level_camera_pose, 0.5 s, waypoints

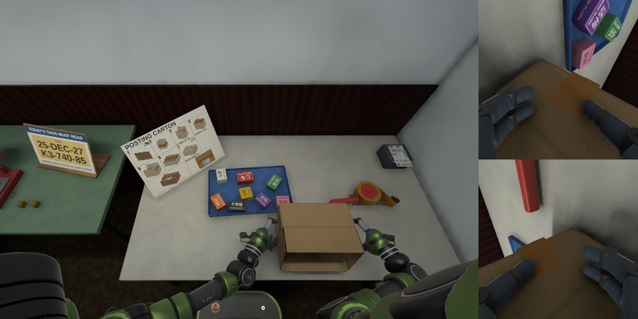R 438 899 284, -34 73 60, 15 67 -73, 55, tips 0 -36 145, 12 35 146, -12 36 147. L 137 904 287, 56 63 54, 11 -70 71, 54, tips 0 35 145, 12 -35 147, -12 -37 147. Base. Head 0 55. Camera 1019, 0 82 57, 100 0 0
R609725321466573560515567427055t500500500i500500500m500500500 L534726322556563554511430571054t500500500i500500500m500500500 B500500500 E500500

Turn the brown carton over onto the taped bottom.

R609722320466590528514534407055m500498500 L535723321557578526510462592055t500501500m500502500
